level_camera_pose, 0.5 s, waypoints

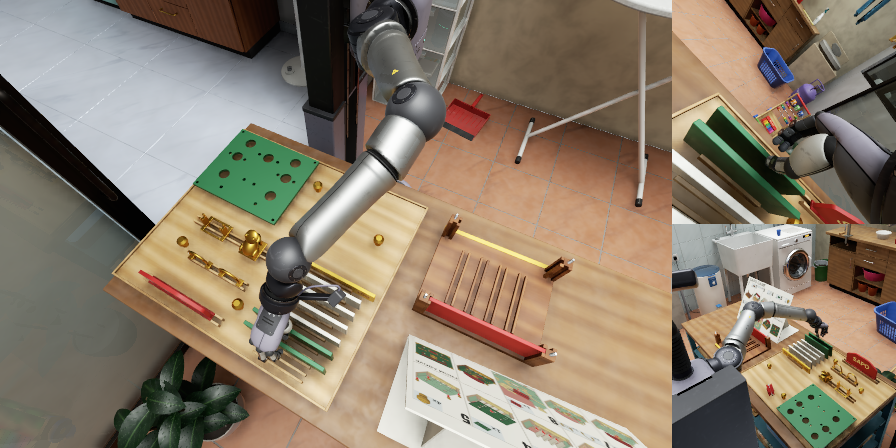R -119 646 108, 1 100 0, -49 0 -87, 15, tips 13 26 105, 20 53 106, 6 53 106, -9 34 55. Base. Camera 748, -2 88 48, 100 3 0
R470662277501600500451500413015t500500500i500500500m500500500r500500500 B500500500

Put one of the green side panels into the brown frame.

R470670277m500499500r500500499
